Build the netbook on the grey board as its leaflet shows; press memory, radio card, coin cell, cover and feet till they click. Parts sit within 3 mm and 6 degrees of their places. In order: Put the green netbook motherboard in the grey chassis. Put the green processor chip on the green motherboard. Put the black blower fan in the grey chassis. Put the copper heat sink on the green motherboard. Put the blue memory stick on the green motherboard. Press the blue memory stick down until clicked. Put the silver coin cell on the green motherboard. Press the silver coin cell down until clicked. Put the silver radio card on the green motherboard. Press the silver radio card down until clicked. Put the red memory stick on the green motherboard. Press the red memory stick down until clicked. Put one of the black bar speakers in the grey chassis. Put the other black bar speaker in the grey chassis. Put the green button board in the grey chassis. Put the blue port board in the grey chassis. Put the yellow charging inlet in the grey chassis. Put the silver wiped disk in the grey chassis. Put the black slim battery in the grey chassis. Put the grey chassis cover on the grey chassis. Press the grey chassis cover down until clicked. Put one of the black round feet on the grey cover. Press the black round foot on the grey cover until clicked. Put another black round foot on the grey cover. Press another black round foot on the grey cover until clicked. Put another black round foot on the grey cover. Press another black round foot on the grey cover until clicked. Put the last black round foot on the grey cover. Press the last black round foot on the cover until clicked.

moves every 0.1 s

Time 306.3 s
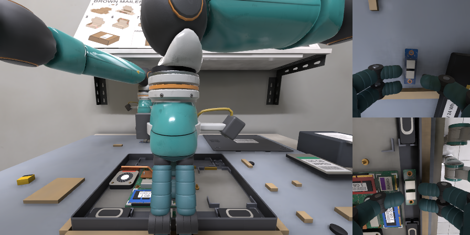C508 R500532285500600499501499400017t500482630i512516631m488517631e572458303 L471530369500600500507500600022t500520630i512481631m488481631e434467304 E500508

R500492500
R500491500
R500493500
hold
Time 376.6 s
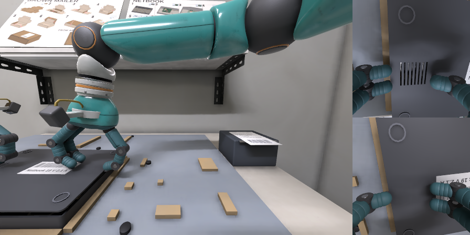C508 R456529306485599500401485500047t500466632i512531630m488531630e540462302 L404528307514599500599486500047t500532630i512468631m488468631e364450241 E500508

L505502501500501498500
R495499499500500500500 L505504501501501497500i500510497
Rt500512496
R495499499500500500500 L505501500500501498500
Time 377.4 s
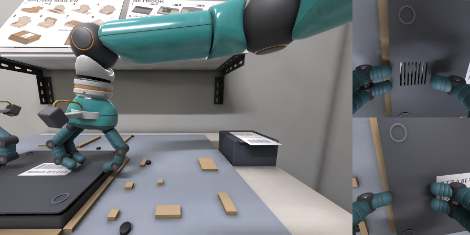C508 R456530306486599500401486500047t500467632i512531630m488531630e539462302 L404529307516599501599484499047t500532630i512468631m488468631e364451241 E500508

L506504499i500510496
Lm500510496
R498499499 L502500500
R502499499t500512495 L499500500i500510497
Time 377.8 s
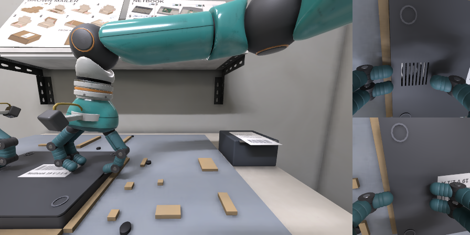C508 R457531306486599500401486500045t500469632i512531630m488531630e540463302 L403530307516599501599484499045t500532630i512471629m488471629e364451241 E500508

R505499499 L495500500
R507499499 L493500499m500506498
R506499500t500505498 L495499499i500504499m500504499
R503498500t500501500 L498498500i500499500m500498501
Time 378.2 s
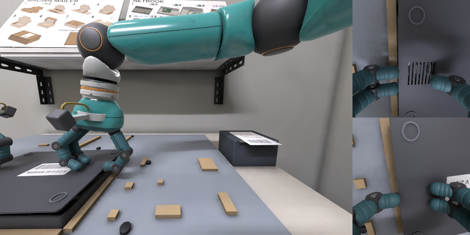C508 R460530305485599500401485500036t500478628i512531630m488531630e543463303 L401530307517599501599483499038t500532630i512477628m488477627e364450240 E500508

R499495500t500497501 L500496501i500493502m500494503
R497492500500500499500t500495501 L502493500i500492503m500493503
R494493500500500495500t500494501 L507493499500500504500i500494502m500494502
R491495500500500491500t500494501 L510496499500500508500
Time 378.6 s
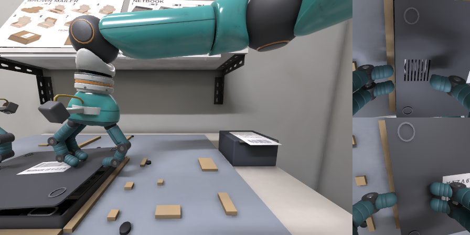C508 R458528305490600500400490500042t500472629i512531630m488531630e540461302 L403527307513599501599487499045t500532630i512470630m488470631e364449240 E500508

R488497500500500489500t500495501 L512498500500501510500
R488497500500500490500t500497501 L511497500500500510500
R492498499500500494500 L506498500500500506500
hold
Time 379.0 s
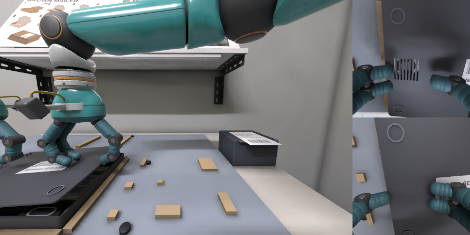C508 R455527306502600500400502500050t500464632i512531630m488531630e528459298 L406526307502600501600498499046t500532630i512470630m488469631e364453244 E500508

L500500500500500500500
Rt500505499
R498500500500500501500t500506499
R498502500500500503500 L500501500
R499505500500500505500t500507498e510501504 L499502500
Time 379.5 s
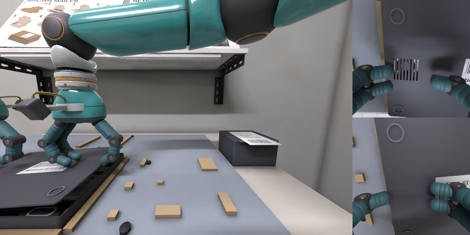C508 R455527306500600500400500500050t500464632i512531630m488531630e529459299 L406527307502600501600498499046t500532630i512470630m488469631e364454245 E500508

R500506500500499507500t500508498e515503506 L499504499
R501506500500499508500t500508498e517504506 L499505499500499501500
R500506500499499508500t500508498 L499506500
R500506500499500508500t500508498 L499507500
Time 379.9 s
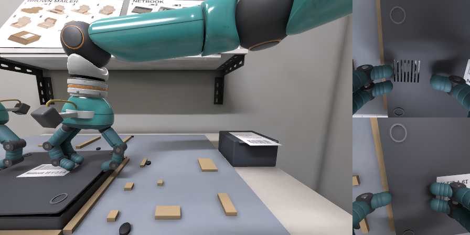C508 R456530306490599499401490499048t500466632i512531630m488531630e535461301 L406529307501600501600499499046t500532630i512470630m488469631e364454245 E500508

R500506500500500507500 L499507500499499500500
R499503500500499505500 L499505500
L499504500
R498502500500500502500 L499503500500500501500
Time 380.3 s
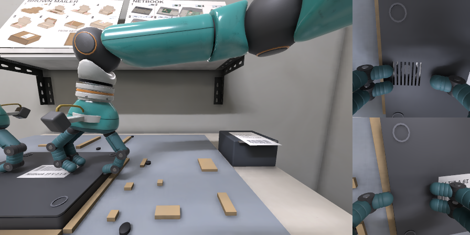C508 R456531306485599499401485499045t500468631i512531630m488531630e540463302 L406531307501600501600499500046t500532630i512470630m488469630e364456245 E500508

R500502500
R503502500 L499502500
R506502500 Li500499501
R508501500t500502500
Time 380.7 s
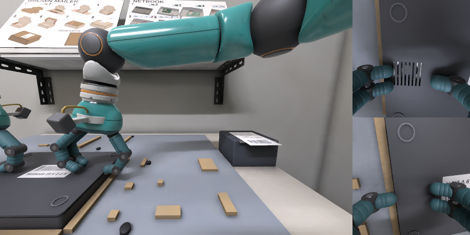C508 R458532306483599499401483499041t500473630i512531630m488531630e542463303 L406531307500600501600500500045t500532629i512470630m488470630e364456246 E500508

R507500501t500499500 Li500498501m500499501
R505499501t500496500
R502496500t500496500 Lt500499500
R500492500t500497500 Lm500498501
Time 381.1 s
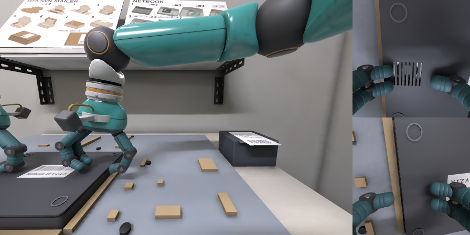C508 R460530306483599499401483499044t500469630i512531630m488531630e545463303 L406531307500600501600500500045t500532629i512470630m488470630e364456246 E500508

R498491500t500498500 Li500497501
R498492500
R498495500
Li500497502m500498502
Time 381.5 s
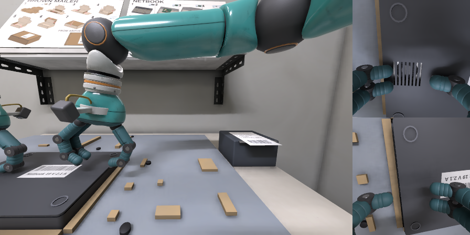C508 R459528306483599499401483499045t500468630i512531630m488531630e544461303 L406531307500600501600500500045t500532629i512469630m488470630e364456246 E500508

hold
Lm500497502
R499500500500500499500
R495501500500500496500
R491502500500500493500
